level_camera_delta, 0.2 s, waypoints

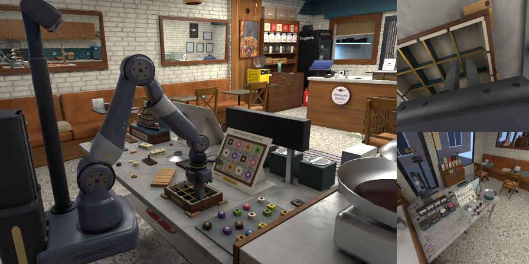R -13 530 992, 0 100 0, 60 0 -80, 16. Base. Camera 561, -1 26 97, 100 3 0

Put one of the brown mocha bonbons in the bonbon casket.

R500500500500500500505 B500500500
